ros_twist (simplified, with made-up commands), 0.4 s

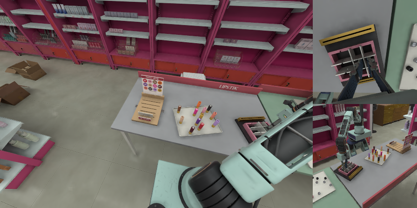R 439 -475 60, 0 0 -100, 27 -96 0, 16. Base. Camera -5 151 672, 62 14 -77, 22 -98 0

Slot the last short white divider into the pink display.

twist: {linear: {x: -0.002, y: 0.056, z: 0.133}, angular: {x: 0.00, y: 0.00, z: 0.09}}
gripper: {position: 0.016}
cmd_vel: {linear: {x: 0.000, y: 0.000}, angular: {z: 0.000}}
